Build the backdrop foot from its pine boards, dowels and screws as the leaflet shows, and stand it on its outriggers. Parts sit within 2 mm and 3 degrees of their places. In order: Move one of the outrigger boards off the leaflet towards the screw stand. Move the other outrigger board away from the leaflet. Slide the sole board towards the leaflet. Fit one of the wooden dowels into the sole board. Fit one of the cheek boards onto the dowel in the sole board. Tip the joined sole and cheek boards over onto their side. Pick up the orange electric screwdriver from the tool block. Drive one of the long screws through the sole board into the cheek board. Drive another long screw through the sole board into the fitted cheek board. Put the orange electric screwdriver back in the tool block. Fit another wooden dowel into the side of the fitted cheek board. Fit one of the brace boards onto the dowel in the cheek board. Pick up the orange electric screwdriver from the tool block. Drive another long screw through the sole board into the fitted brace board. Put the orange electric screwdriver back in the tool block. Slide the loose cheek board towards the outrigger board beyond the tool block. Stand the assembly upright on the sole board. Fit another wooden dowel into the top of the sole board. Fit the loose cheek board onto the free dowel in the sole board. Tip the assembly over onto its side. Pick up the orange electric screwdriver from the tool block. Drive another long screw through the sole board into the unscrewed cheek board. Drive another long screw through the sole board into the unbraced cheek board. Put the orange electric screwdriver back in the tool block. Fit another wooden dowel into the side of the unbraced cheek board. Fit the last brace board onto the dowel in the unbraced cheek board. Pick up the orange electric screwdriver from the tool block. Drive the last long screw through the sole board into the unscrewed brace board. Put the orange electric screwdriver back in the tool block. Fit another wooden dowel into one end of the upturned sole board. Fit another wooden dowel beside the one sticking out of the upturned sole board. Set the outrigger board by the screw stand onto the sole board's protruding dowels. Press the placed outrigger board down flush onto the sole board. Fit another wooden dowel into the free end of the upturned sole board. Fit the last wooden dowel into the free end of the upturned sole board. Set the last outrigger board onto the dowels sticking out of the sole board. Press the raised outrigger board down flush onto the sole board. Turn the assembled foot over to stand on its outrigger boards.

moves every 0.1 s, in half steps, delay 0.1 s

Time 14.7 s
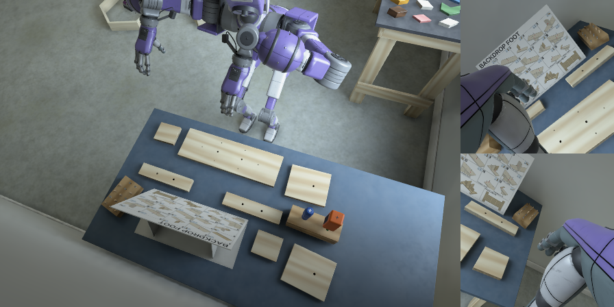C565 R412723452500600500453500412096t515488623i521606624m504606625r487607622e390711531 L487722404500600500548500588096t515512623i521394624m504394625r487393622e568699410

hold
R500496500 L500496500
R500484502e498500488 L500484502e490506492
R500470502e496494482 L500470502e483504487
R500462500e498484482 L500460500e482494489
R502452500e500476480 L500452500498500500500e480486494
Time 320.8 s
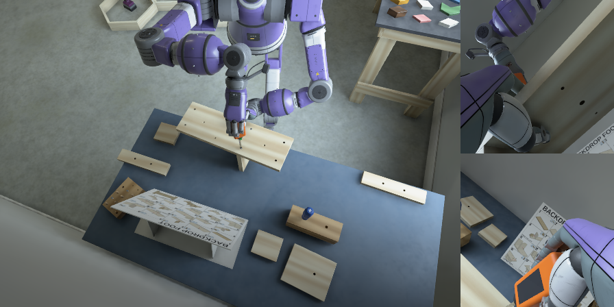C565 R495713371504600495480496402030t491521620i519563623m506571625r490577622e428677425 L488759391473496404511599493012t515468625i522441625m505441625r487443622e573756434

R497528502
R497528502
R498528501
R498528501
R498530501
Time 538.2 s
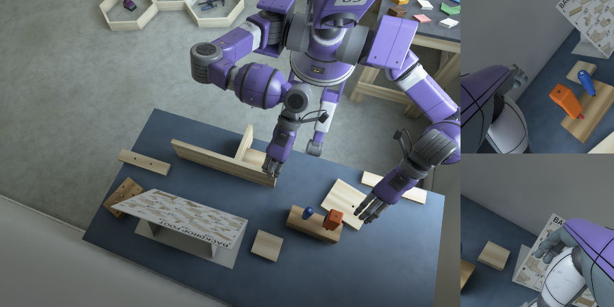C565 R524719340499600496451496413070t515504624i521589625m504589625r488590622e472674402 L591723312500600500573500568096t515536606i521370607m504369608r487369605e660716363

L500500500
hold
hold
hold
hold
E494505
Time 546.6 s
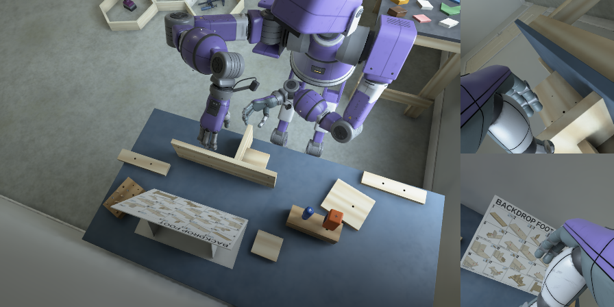C565 R478704359499600497451496413070t515504624i521589625m504589625r488590622e448677441 L505778411462500407592488463044t515482624i521424625m504423625r487423622e595766393

L500500497
L496500489
L491500479
L486500467
L481500455
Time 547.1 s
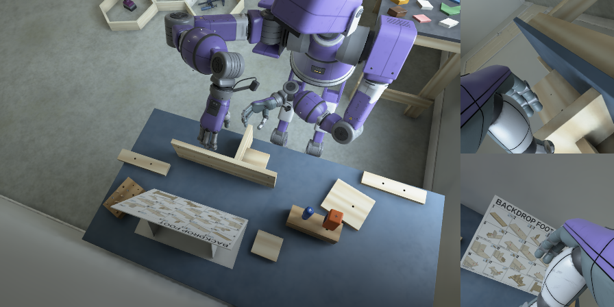C565 R478704359499600497451496413070t515504624i521589625m504589625r488590622e448677441 L503778407462500407592488463044t515482624i521424625m504423625r487423622e596765390

L482500453e496486470
L484500457e495486475
L488500471e497490482
L495502485
L498500493
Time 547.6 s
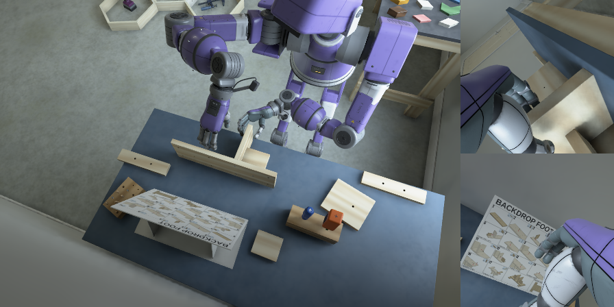C565 R478704359499600497451496413070t515504624i521589625m504589625r488590622e448677441 L500778397462500407592488463044t515483624i521424625m504423625r487423622e595762384

hold
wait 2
Lt500495500i500505500m500505500r500505500
hold
Li500505500m500505500r500505500
Lt500496500i500505500m500505500r500505500
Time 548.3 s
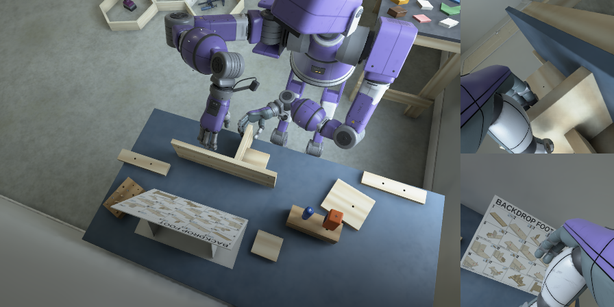C565 R478704359499600497451496413070t515504624i521589625m504589625r488590622e448677441 L500778397462500407592488463037t515479624i521428625m504427625r487427622e595762384

Li500505500m500505500r500505500
Lt500497500i500505500m500505500r500505500
Lt500496500i500505500m500505500r500505500
Li500505500m500505500r500505500
Lt500496500i500506500m500505500r500505500
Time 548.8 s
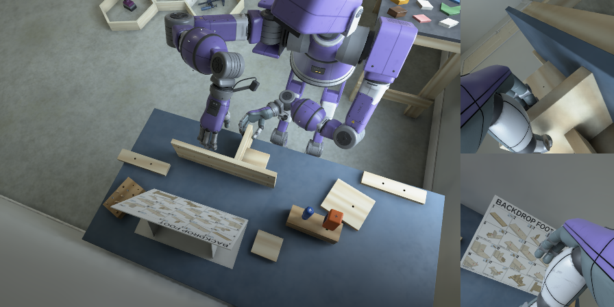C565 R478704359499600497451496413070t515504624i521589625m504589625r488590622e448677441 L500778397462500407592488463025t515475624i521435626m504434625r487434622e595762384

Lt500496500i500501500m500505500r500505500
Lt499496500m500505500r500505500
Lt499496500m500505500r500505500
Lt500494498i500507498m500502499r500505500
Lt502480493i500514496m500505497
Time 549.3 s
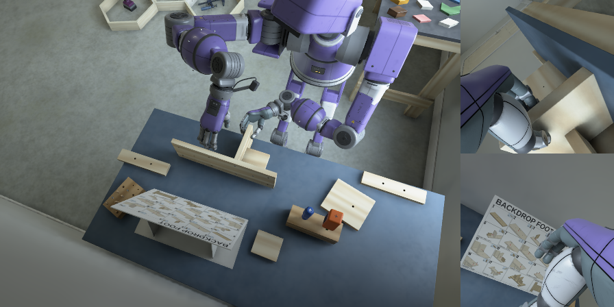C565 R478704359499600497451496413070t515504624i521589625m504589625r488590622e448677441 L500778397462500407592488462017t515470625i521437626m504440626r487442622e595762384

Lt504468486i499520493m500509495r501505498
Lt504465484i499520492m501510495r501507497
Li499521491m501511495
Lr501506498
Li497521491
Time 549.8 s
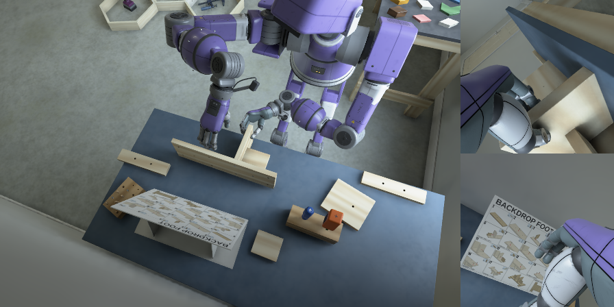C565 R478704359499600496451496413070t515504624i521589625m504589625r488590622e448677441 L500778397462500407592488462013t517469624i524440625m504442625r488444622e595762384

Lt503465484
hold
L498496496
L497488492503500500500
L493474481506500500500
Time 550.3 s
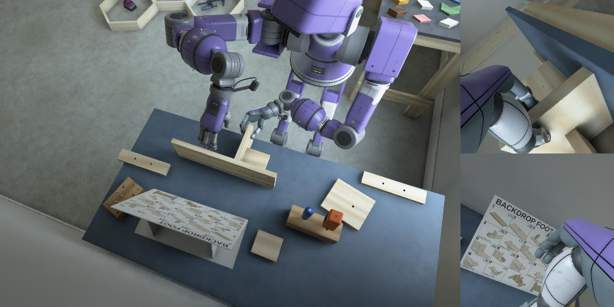C565 R478704359499600497451496413070t515504624i521589625m504589625r488590622e448677441 L500778397462501407592487462013t516469624i521440625m504442625r488444622e595762384

L488460471507500498500
L484452460507498498500
L482452453507498498500e490474465
L479454448508500497500r500507497
L479458445511500496500
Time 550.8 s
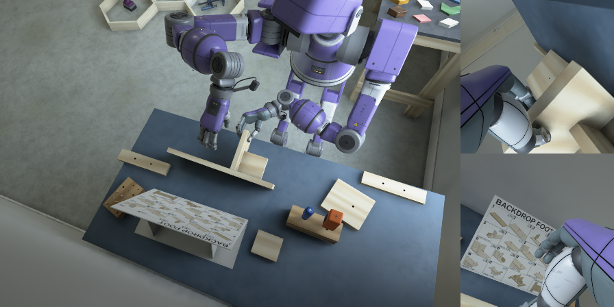C565 R478704359499600496451496413070t515504624i521589625m504589625r488590622e448677441 L495766386463509408592487462013t516469624i520440625m504442625r488444622e593756376

L477462441514500496500
L476466439518500494500
L477472438525500490500e490460462
L477478438529500488500e489456461
L477482438532498488500e489456464
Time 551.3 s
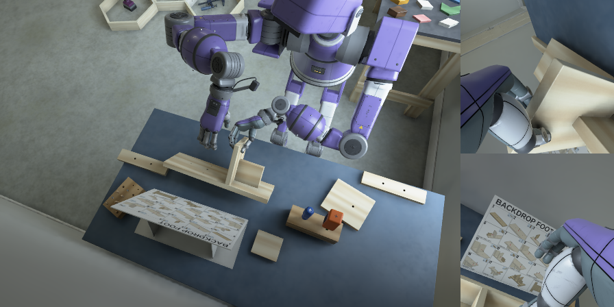C565 R478704359499600496451496413070t515504624i521589625m504589625r488590622e448677441 L488758370464531412590488459013t517469624i520440625m504442625r487444622e591746366

L477488438536498486500t502465484i500520492r501507497
L477494438539500486500
L476498437540500484500
L477504438539500486500
L479510439539500486500
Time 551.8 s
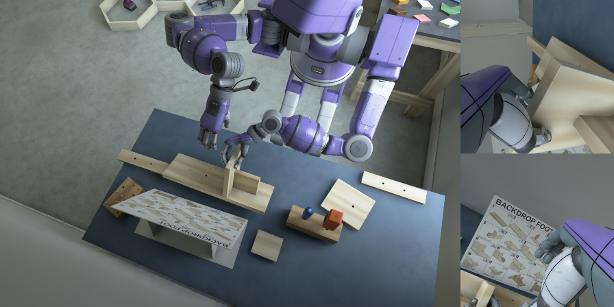C565 R478704359499600497451496413070t515504624i521589625m504589625r488590622e448677441 L482757353471565430589490455013t517469624i523440625m504442625r487444622e587734358

L480512446533500486500
L483514456529498488500
L486514464523498491500t500465484m500510496r502508496
L488514471519500493500
L491512479515500495500
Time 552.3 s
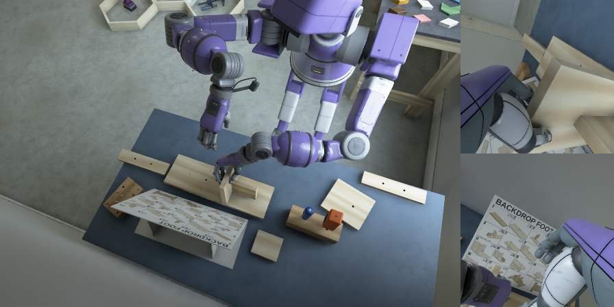C565 R478704359499600497451496413070t515504624i521589625m504589625r488590622e448677441 L477761342480584450588493453013t517469624i523441625m504442625r488444622e580726357

L493508486508500497500
L497504492504500498500t500465484r500506497
hold
hold
Lt499473489i497515494m501507496r501505498
Lt499490498i499505499m500502499r501502499
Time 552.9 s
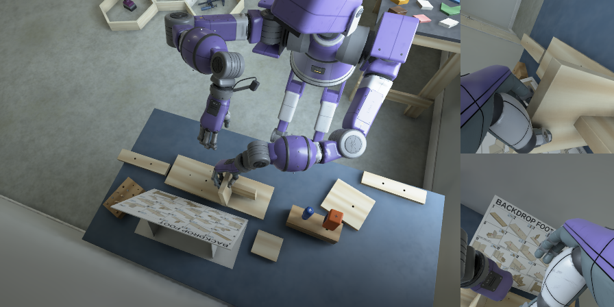C565 R478704359499600496451496413070t515504624i521589625m504589625r488590622e448677441 L476762340481587454588494453013t517469624i523441625m504442625r487444622e578725357

Lt500501500i501500500m500499500r500499500
Lt500501500i501499500r500499500
Lt500501500i501498500m500498500r500498500
Lt500502500i500498500m500498500r500497500
L500502500t500505500i500495500m500493500r500493500
Lt499509500i499490500m500488500r500486500
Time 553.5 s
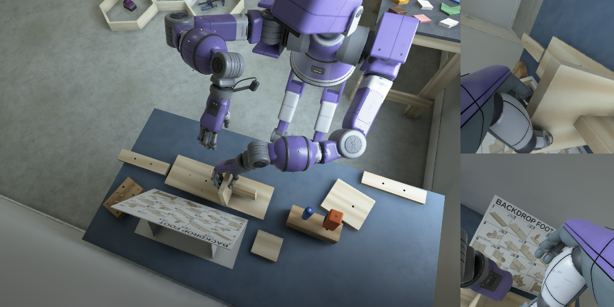C565 R478704359499600497451496413070t515504624i521589625m504589625r488590622e448677441 L477763340481587454588494453019t517473625i523437626m504439625r487441622e578726357

Lt498510500i499487500m500485500r500487500
Li499490500m500490500r500488500
Lt499503500
Li499499500
hold
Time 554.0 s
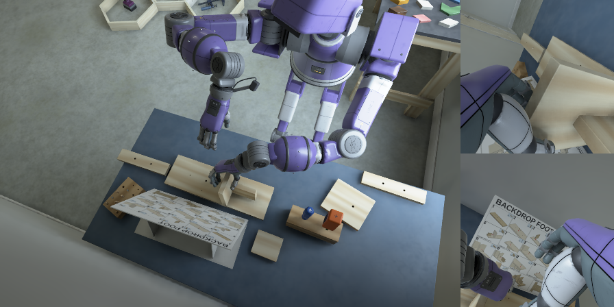C565 R478704359499600497451496413070t515504624i521589625m504589625r488590622e448677441 L476763340481587454588494453044t516483625i522424626m504424625r487424622e578726357

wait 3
L502498501
L503488505
L505474512
L509458523
L512446529
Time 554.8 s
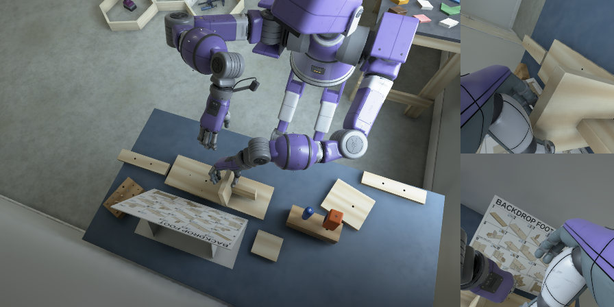C565 R478704359499600497451496413070t515504624i521589625m504589625r488590622e448677441 L478757343481587454588494453044t516483625i521424626m504424626r487423622e579724356

L510452525e506476487
L507468517
L503486508
hold
hold
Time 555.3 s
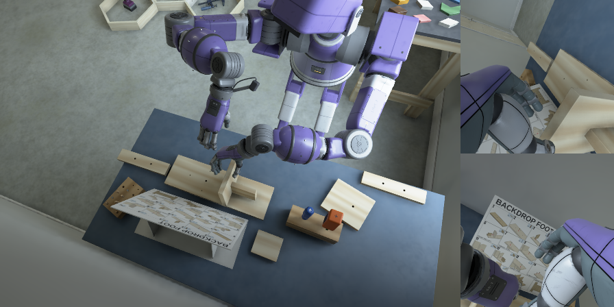C565 R478704359499600497451496413070t515504624i521589625m504589625r488590622e448677441 L479750347481587454588494453044t516483625i521424626m504424625r487423622e581721354

hold
L507488498
L517474493
L532452488
L543434481
L548424481
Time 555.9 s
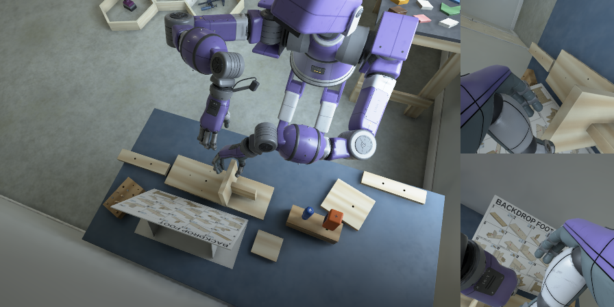C565 R478704359499600497451496413070t515504624i521589625m504589625r488590622e448677441 L484742345481587454588494453044t516483625i521424626m504424625r487423622e585717351

L551422481
L551422481
L551420478
L551420478
L552422479
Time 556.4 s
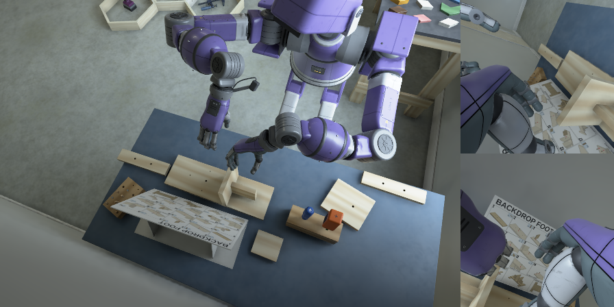C565 R478704359499600496451496413070t515504624i521589625m504589625r488590622e448677441 L497722340481586454588494453044t516483625i521424626m504424625r487423622e593709346

L556432477
L561444476
L559472474
L551500478
L521534491
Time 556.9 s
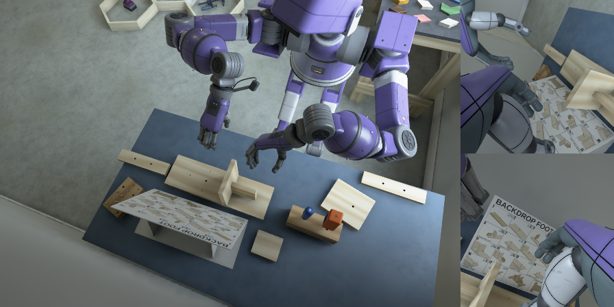C565 R478704359499600496451496413070t515504624i521589625m504589625r488590622e448677441 L513706333481587454588494453044t516483625i521424626m504424625r487423622e603702344

L492558503e509528502
L468574512
L456580517
L452580519
L456574517
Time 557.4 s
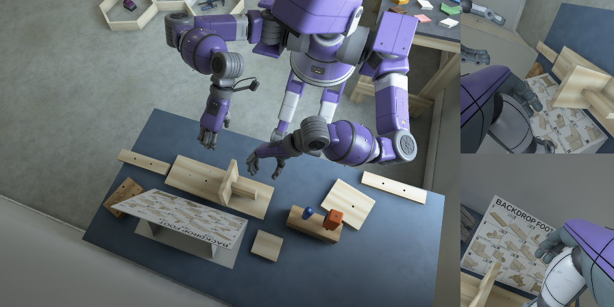C565 R478704359499600497451496413070t515504624i521589625m504589625r488590622e448677441 L510722334481587454588494453044t516483625i521424626m504424625r487423622e604710345

L467556514
L479536509
L490518505
hold
hold
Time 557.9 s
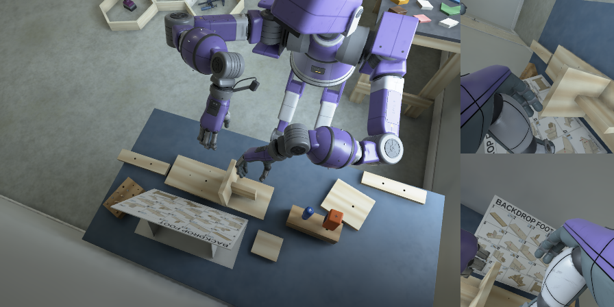C565 R478704359499600497451496413070t515504624i521589625m504589625r488590622e448677441 L502735337481587454588494453044t516483625i521424626m504424625r487423622e600717347

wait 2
B500499500
B501496500
B502492500
B503487500
B504482499
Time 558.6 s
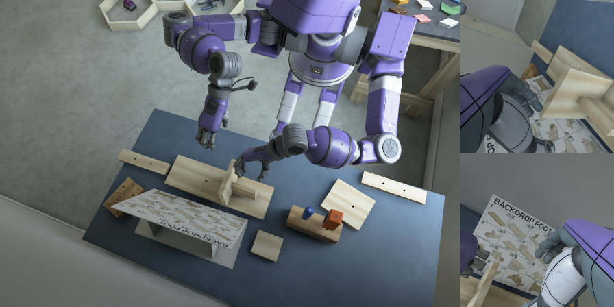C565 R475704359499600497451496413070t515504624i521589625m504589625r488590622e445677442 L499735338481587454588494453044t516483625i521424626m504424625r487423622e597717347

B505478499
B506475500
B507472500
B507469499
B508467499
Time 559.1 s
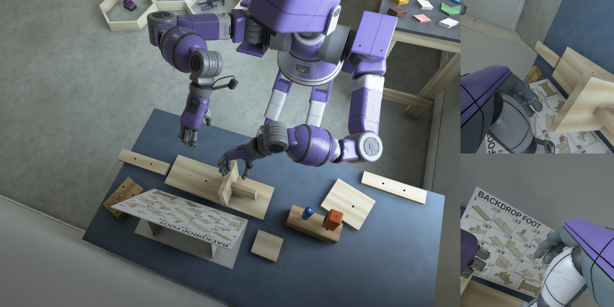C565 R462704361499600497450496413070t515504624i521589625m504589625r488590622e434677444 L486735340481587454588494453044t516483625i521424626m504424625r487423622e585717349

B508466499
B508464499
B508463500
B509463500
B509464499
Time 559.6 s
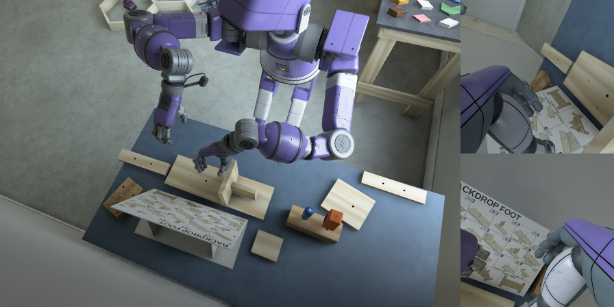C565 R439704365499600496450496413070t515504624i521589625m504589625r488590622e410677448 L464735344481587454588494453044t516483625i521424626m504424625r487423622e561717353

B509464499
B508465499
B507467499
B506471499
B506474500
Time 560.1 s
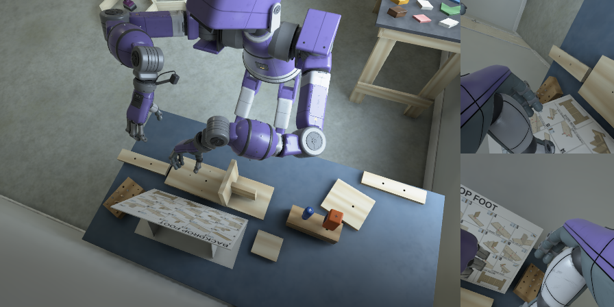C565 R420704369499600496450496414070t515504624i521589625m504589625r488590622e391677452 L444735348481587454588494452044t516483625i521424626m504424625r487423622e542717356

B506477500
B505481500
B503485500
B502490500
B502494499
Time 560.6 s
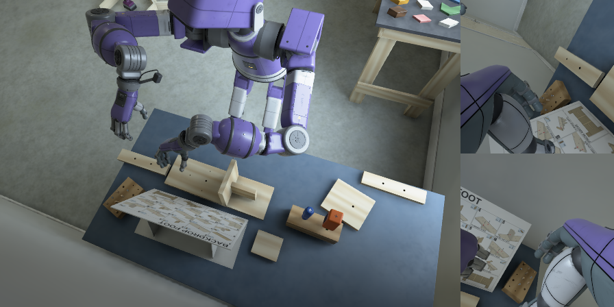C565 R411704370499600497450496414070t515504624i521589625m504589625r488590622e383677453 L435735349481587454588494452044t516483625i521424626m504424625r487423622e533717358

hold
hold
hold
hold
hold
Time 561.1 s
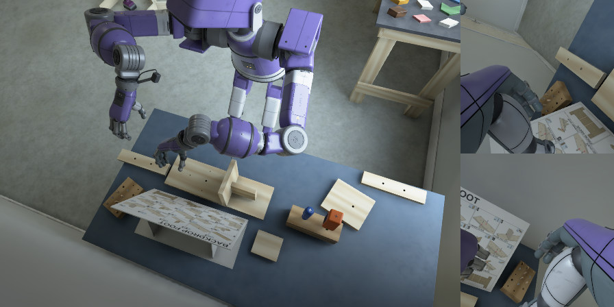C565 R410704371499600497450496414070t515504624i521589625m504589625r488590622e381677454 L434735349481587454588494452044t516483625i521424626m504424625r487423622e532717358

hold
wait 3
Rt500497500i499504500m500492498r500497500
Rt500492500i497509500m500470486r500481494
Rt500487499i495514499m501460468r501457476
Rt500487498i495512498m502466457r502457457
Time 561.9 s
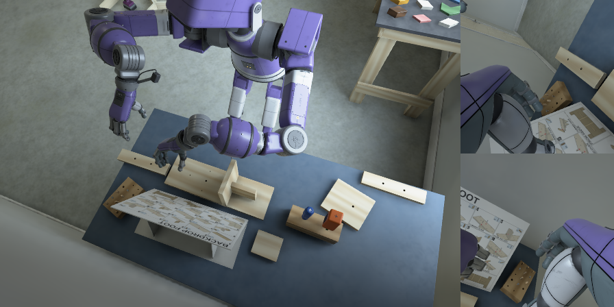C565 R410704370499600497450496414068t515497624i518599625m504560610r486566614e381677454 L434735349481587454588494452044t516483625i521424626m504424625r487423622e532717358

Rm502484465r504473456
Ri499502499
Rm500499493
Rm500500498r500500494
hold
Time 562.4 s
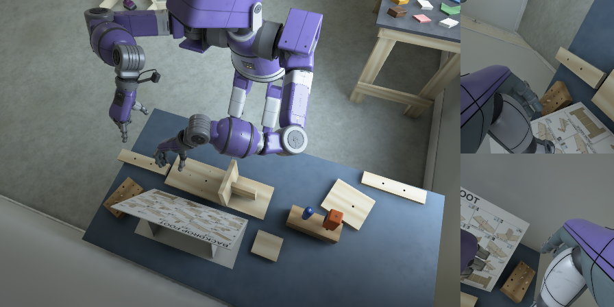C565 R410704370499600497450496414070t515488623i515603625m506544575r490540569e381677454 L434735349481587454588494452044t516483625i521424626m504424625r487423622e532717358

hold
hold
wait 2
R492512494502498501500t500510502i500497501
R483530489500494503500t500515502i500491501
R471552478500488506500t500516497i500488500
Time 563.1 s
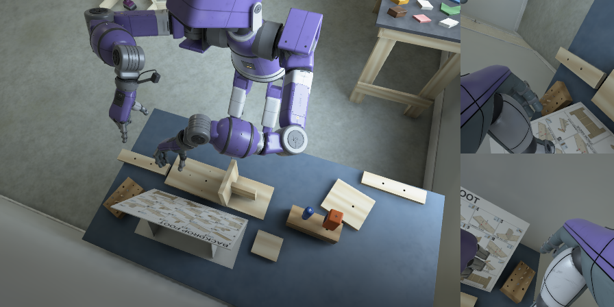C565 R409706370498600497451497413064t515493624i515601625m506544575r490540566e381679454 L434735349481587454588494452044t516483625i521424626m504424625r487423622e532717358

R459568471502484507500t500513491i500490497
R455576467504482508500t501512484i500491490
R453582466504482508500t501509486i501489483
R453582466502482507500t501511491i501489486e498524496
R453582466502482507500t501512496i501490492
